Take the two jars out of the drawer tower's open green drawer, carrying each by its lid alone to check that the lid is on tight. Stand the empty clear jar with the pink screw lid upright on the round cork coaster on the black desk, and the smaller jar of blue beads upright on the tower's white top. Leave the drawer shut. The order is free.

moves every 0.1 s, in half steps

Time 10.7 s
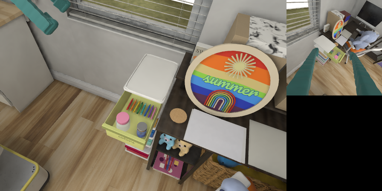C552 R437578388568573495514480403190e270512308

R500500500500500500460
R505508498500502500460
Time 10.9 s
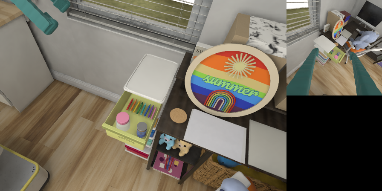C552 R438578388568573495514480403190e270512308

R512520493502504499460
R524540485502508499500
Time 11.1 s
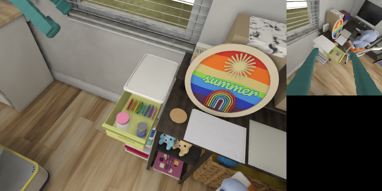C552 R439581387568573494512481403187e270512309

R532556479502512499500
R543574474504516498460
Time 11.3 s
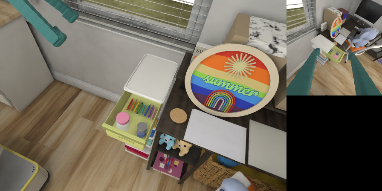C552 R443588385568573491507482402171e273512310

R548582470504518498460
R552588469504518498460
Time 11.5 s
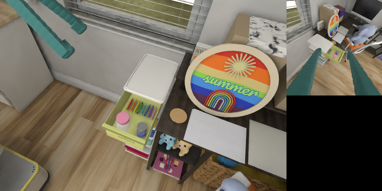C552 R449597381567573488501483401153e276512313

R551590471504518498460
R550588469504518498460
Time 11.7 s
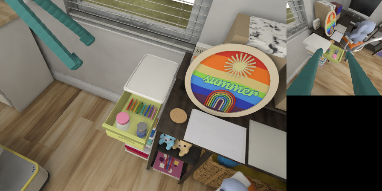C552 R454607378567573485494485401139e281513316

R551590471505518498460
R550590469505516498460
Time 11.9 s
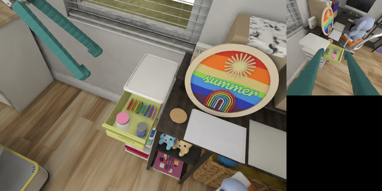C552 R460616375566573482487487402121e286513320

R549590468505516498460
R548590470505516498460
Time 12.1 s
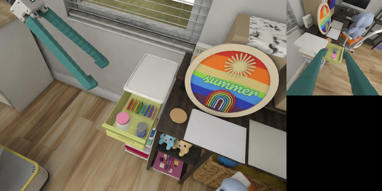C552 R465626371565573480482489402103e292514323

R549588472505516498465
R549592472505516498500
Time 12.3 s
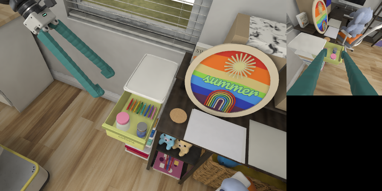C552 R470636368564573478476492403085e298516326

R548592470507514497500
R544588472507514497500
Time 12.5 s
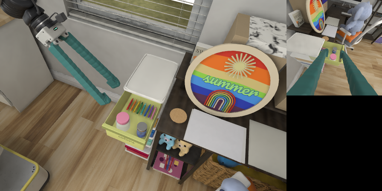C552 R475646365564573476471495405073e305517329

R540582476508512499500
R535572480506510499500
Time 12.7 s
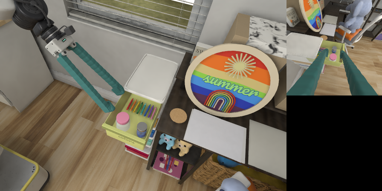C552 R480655363563574476466497406073e312519331

R528556483505508498500
R519542487504508498500
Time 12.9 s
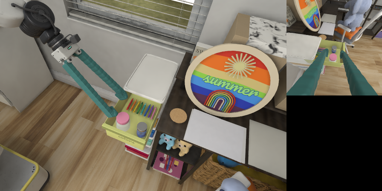C552 R482660361562574475463499407073e316521333

R513528490
R508516494502502499500
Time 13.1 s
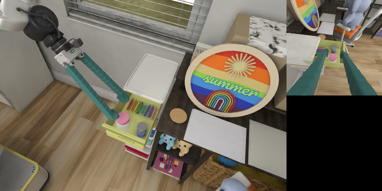C552 R484663360562574474462500407073e319522334

hold
R500500500
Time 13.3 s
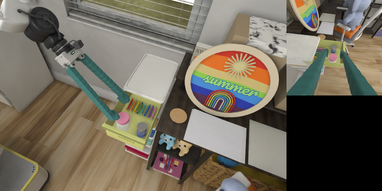C552 R484663360562574475462500408073e319522334

hold
hold
R502506499
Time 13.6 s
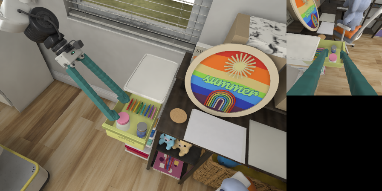C552 R484663360562574475462500408073e320522334

R506518499
R511536500
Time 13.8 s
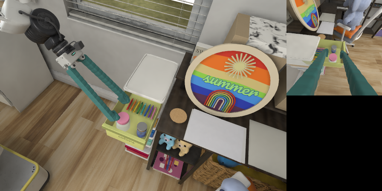C552 R485665360562574475462500408073e321522334

R513550501498500501500
R513556501
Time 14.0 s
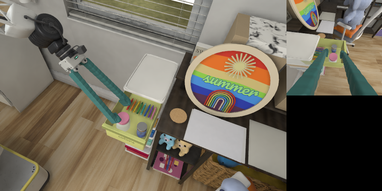C552 R486670360562574474462500408073e324524336

R512552497
R507538495
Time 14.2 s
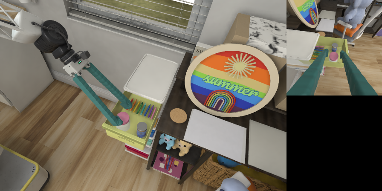C552 R487676360562574474462499408073e328526338

R504528498
R502514499
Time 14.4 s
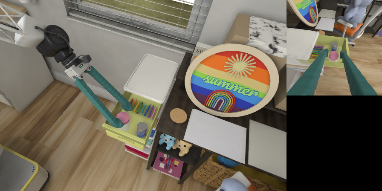C552 R488679360562574474462499408073e330526339

hold
hold
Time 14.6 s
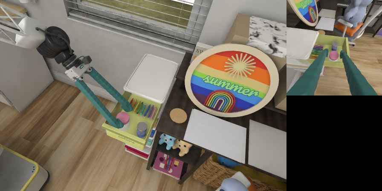C552 R488680360562574474462499408073e330527339

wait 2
R500500500500500500474
hold
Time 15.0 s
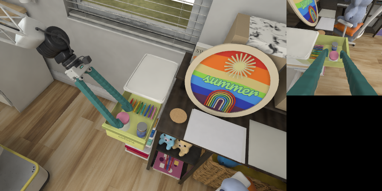C552 R488680360562574474462499408073e330527339

hold
hold
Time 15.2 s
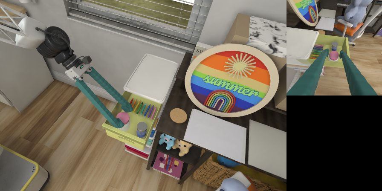C552 R488680360562574474462499408063e330527339

hold
hold
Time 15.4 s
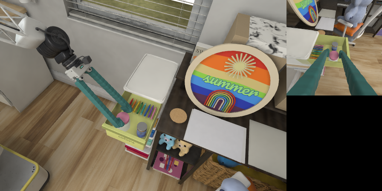C552 R488680360562574474462499408059e330527339

hold
hold
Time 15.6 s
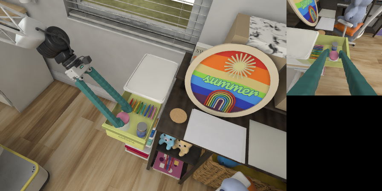C552 R488680360562574474462499408059e330527339

R500496500
R500482500
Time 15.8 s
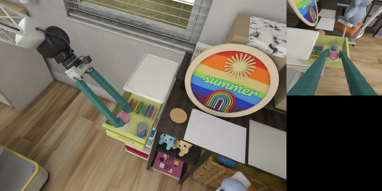C552 R488680360562574474462499408059e330527339

R500464500
R499440498
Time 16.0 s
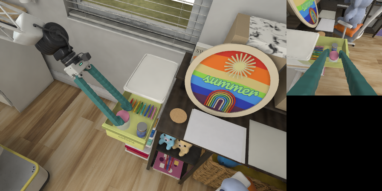C552 R488675360562574474462499408059e328526338

R499422498
R499404498
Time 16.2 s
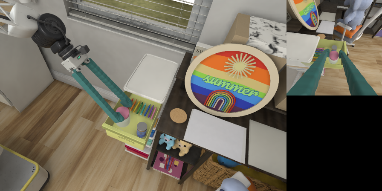C552 R488666360562574474462499408059e325524336

R503396501502500499500
R513394501
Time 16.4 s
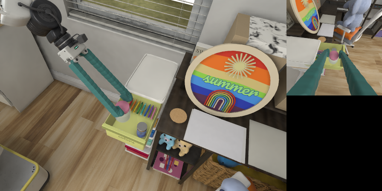C552 R488654360561575475462500407059e320522333

R529400502
R557424510
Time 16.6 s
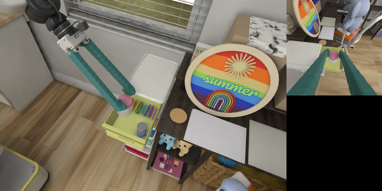C552 R492644360561575475462500407059e319521332

R582450517
R599476517
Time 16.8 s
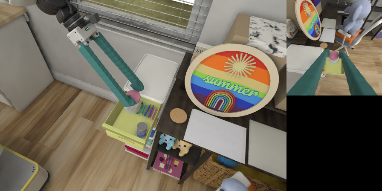C552 R502640362560576475462500408059e325524334

R604490518
R608502516
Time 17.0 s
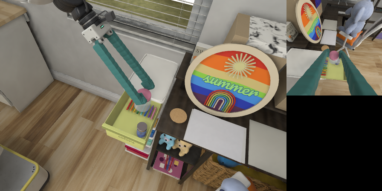C552 R513640364560576475461500408059e334528337

R606502517
R607502519
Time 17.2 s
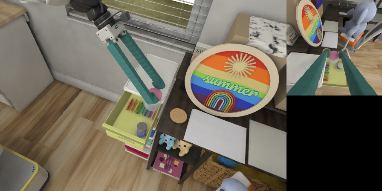C552 R524640366560576475461500408059e343533340

R607502521
R607504519
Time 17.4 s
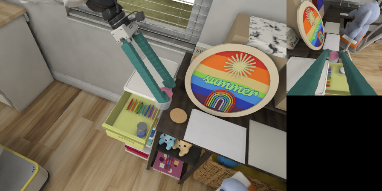C552 R535640368560576475461500408059e353539343

R606508517
R599524516
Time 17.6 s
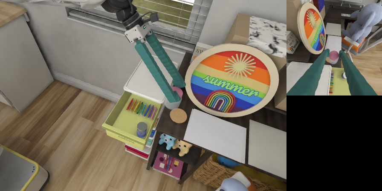C552 R547642370560576475461500408059e363546346

R588544516
R561566510
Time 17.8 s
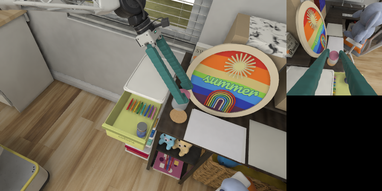C552 R555647371560576475461500408059e372553349

R533582505
R512580503
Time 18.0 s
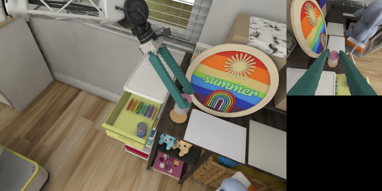C552 R558657372562574474462500408059e376556350

R501568502
R496548500
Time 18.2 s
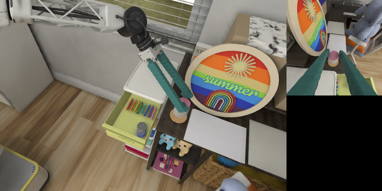C552 R558663372562574474462500408059e376557351

R497536499
R497526499
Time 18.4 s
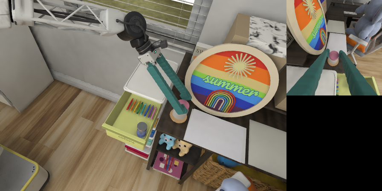C552 R558667372562574475462500407059e377557351

R500518500
hold
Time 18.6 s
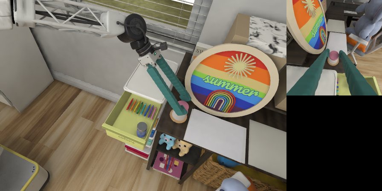C552 R558668372562574475462500408059e377558351

hold
hold
R500500500500500500514
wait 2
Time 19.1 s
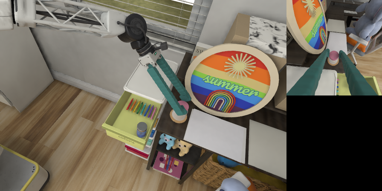C552 R558668372562574475462500408059e378558351

hold
hold
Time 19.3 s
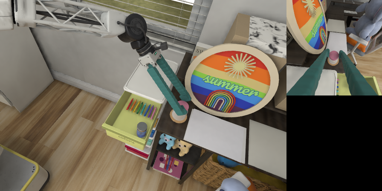C552 R558668372562574475462500408062e378558351

hold
hold
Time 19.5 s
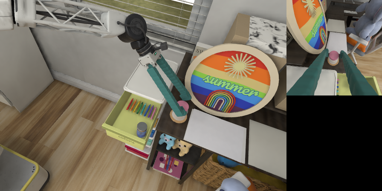C552 R558669372562574475462500408073e378558351

hold
R497496499
R494484501
